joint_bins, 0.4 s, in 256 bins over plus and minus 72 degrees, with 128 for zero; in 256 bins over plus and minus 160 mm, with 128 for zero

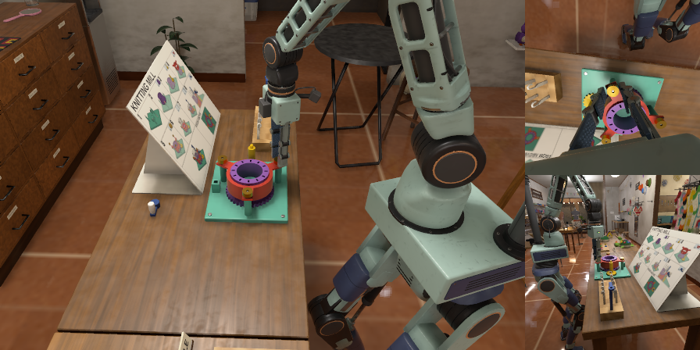R joints 22 19 -40 124 18 42 104, 235 -320 965, -1 0 -100, -5 100 0, 32. Torso joints 378. Base. Camera 532 463 1573, -24 -74 -63, -95 30 0

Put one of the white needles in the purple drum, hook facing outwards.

132 124 128 118 121 140 112 59 128 128 128 128
